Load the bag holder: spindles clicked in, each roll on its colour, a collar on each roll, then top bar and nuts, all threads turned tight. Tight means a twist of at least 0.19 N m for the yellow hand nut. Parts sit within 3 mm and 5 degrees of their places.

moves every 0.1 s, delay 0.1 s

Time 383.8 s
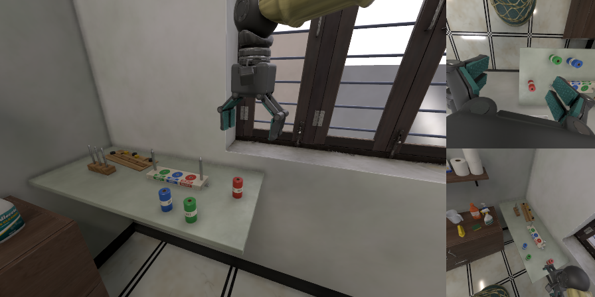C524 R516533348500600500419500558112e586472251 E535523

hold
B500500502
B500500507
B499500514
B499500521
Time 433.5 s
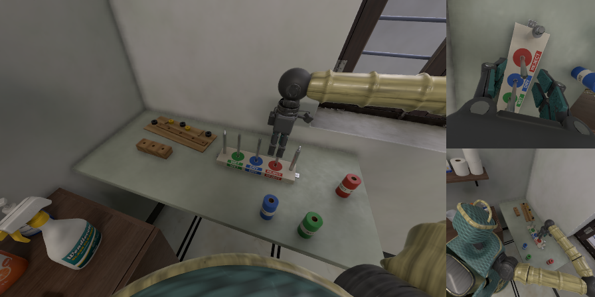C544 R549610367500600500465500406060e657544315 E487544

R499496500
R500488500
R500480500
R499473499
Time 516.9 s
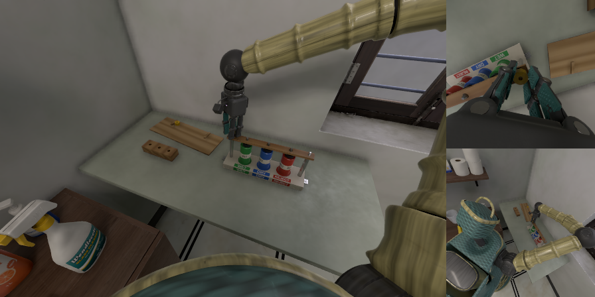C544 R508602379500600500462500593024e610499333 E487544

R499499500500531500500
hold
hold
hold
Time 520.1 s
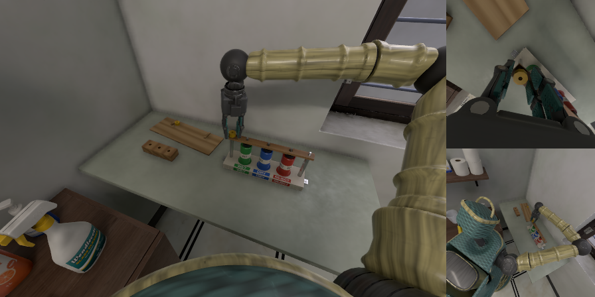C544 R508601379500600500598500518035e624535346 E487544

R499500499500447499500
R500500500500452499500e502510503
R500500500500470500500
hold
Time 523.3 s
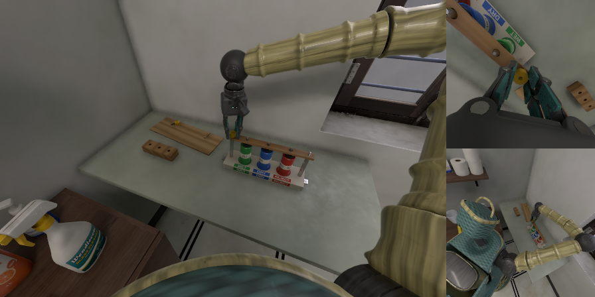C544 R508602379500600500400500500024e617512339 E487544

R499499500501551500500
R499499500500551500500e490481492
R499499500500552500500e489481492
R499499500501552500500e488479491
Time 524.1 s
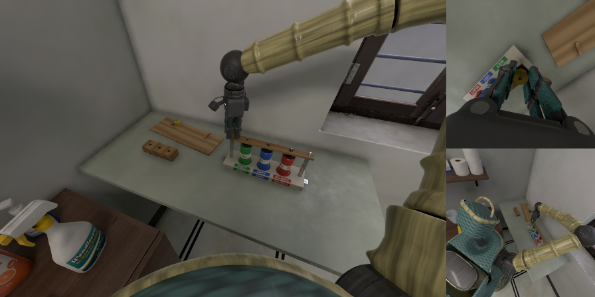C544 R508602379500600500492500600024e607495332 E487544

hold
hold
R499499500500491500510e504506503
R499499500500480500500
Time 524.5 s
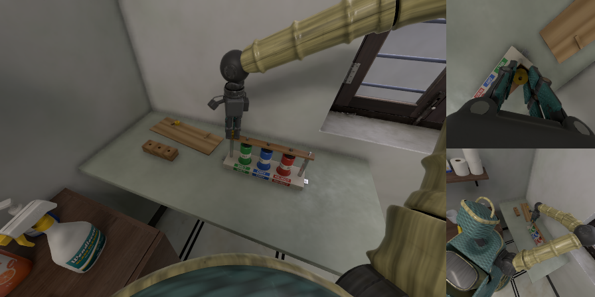C544 R508602379500600500492500600028e607495331 E487544

R499499500501466500500e511515507
R500500500501454500500e514521510
R500501500500449500500e514523511
R500501500500448499500e512522510
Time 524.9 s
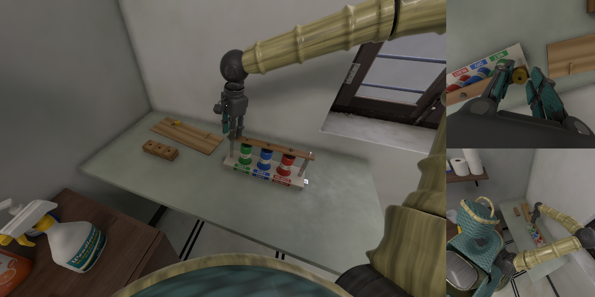C544 R508602379500600500443499582035e611500334 E487544

R500500500500448499500
R500500499500448500500e510519507
R499500499500449500500e510520508
R500500500500449500500
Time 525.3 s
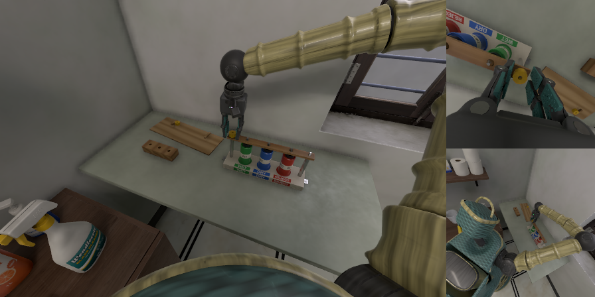C544 R508601379499600500402499518035e616509337 E487544

R500500500500448499500e506517507
R499500499500448499500
R499500500500448500500e506518507
R500500500500448500500
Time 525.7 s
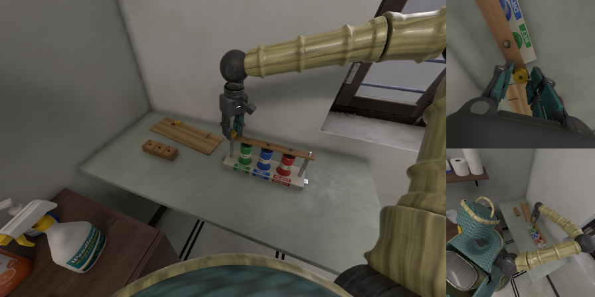C544 R508601379500600500417500444035e619516340 E487544

R500500500500448500500e505515505
R499500499500448499500
R499500499500448499500e503515506
R499500500500448500500
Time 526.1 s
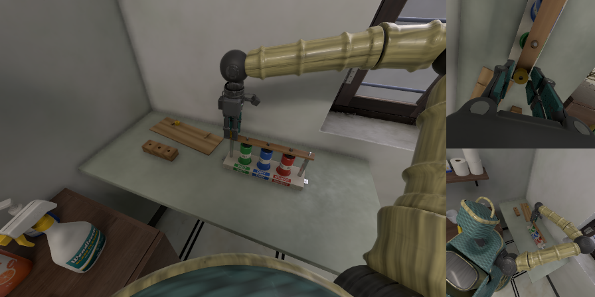C544 R508602379500600500481500402035e621522342 E487544

R500500500500448500500e504513504
R500499500500448500500
R500500499500448499500e503512504
R499500500500448500500
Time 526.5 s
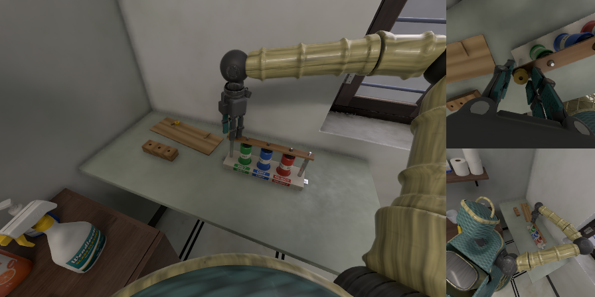C544 R508602379500600500564500423035e623529345 E487544

R499500500500448500500e502512504
R500500500500449500500
R500500500500449499500e502511503
R499500500500448499500
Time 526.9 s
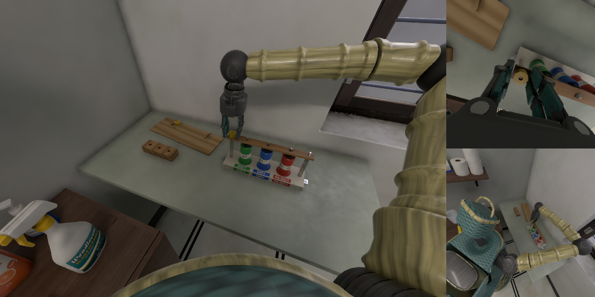C544 R508602379500600500598500480035e623533346 E487544

R499500499500448500500e502511503
R500500499500448500500
R500500500500448500500e502510503
R499500500500452500500
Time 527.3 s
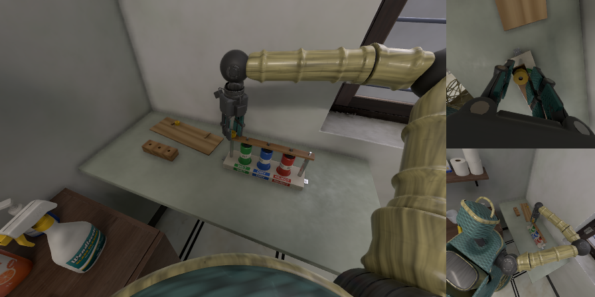C544 R508602379500600500584500555035e624537347 E487544

R499500500500470500500
R500499499500489500500
hold
hold
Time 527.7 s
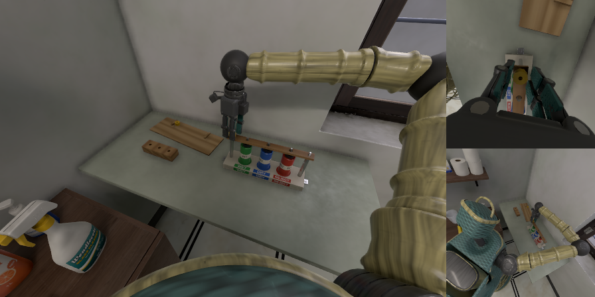C544 R508602379499600500558500582035e624539348 E487544

hold
R499500500
hold
R498500500
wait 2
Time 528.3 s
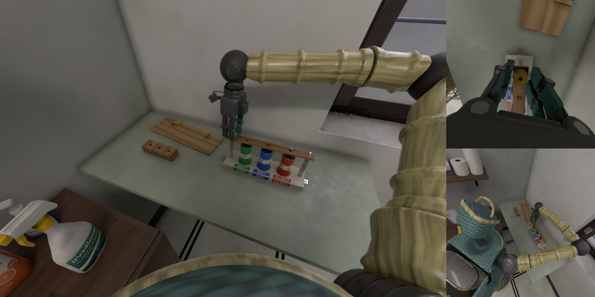C544 R508602379499600500558500581035e624539348 E487544

R500500499
hold
R500500500500505500485e500501500
R499500500500513500500e498501501
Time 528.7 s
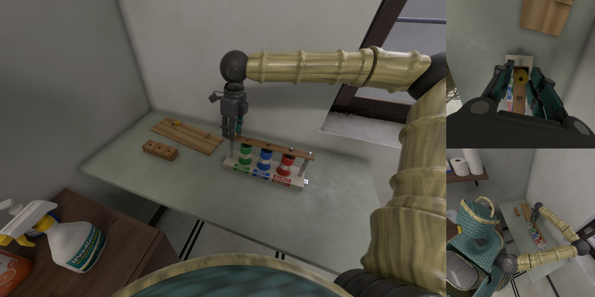C544 R508602379499600500559500581035e624539348 E487544

R499500500500525500500
R499500499500540500500e499493498
R499500499500549500500
R499500499500552500500e498491498
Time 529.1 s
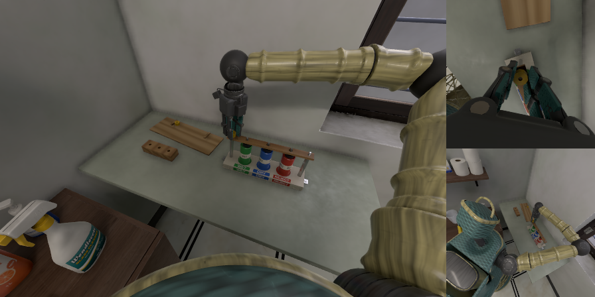C544 R508602379500600500589500546025e624538347 E487544

R498500499500552500500
R498500499500552500500e498491498
R498500499500552500500
R498500499500552500500e498490497
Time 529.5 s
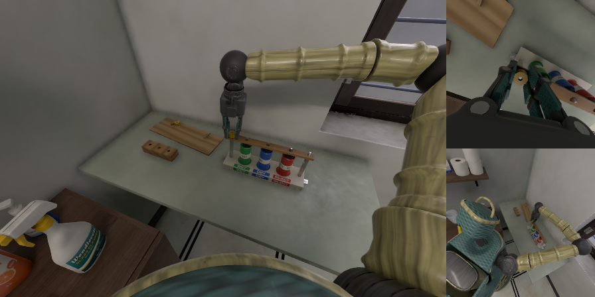C544 R508602379500600500596500471025e623534346 E487544

R498500499500552501500
R497500499500553501500e497489497
R497500499500553500500
R497500499501552500500e498488496
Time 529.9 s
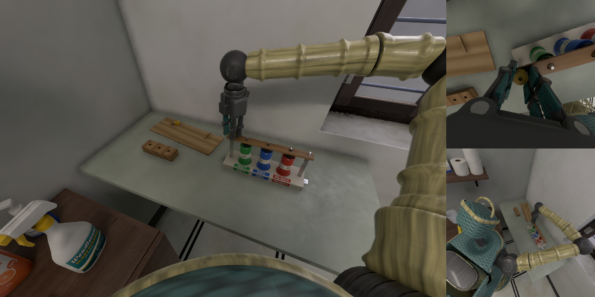C544 R508602379500600500547500412025e622529345 E487544

R497500499501552501500
R497500500501552501500e497489496
R497500500501552501500
R497500500501552501500e495488496
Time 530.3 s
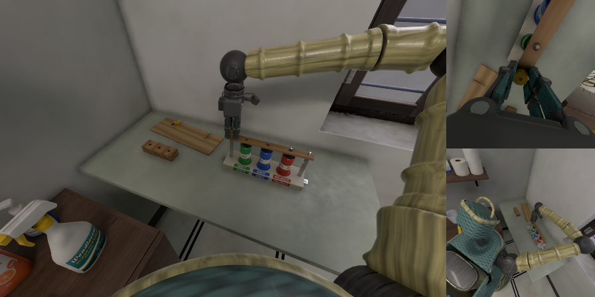C544 R508602379500600500462500408025e620522342 E487544

R497500500501552500500
R497500501501552500500e494485495
R497500501501552500500
R497500501501553500500e494483494
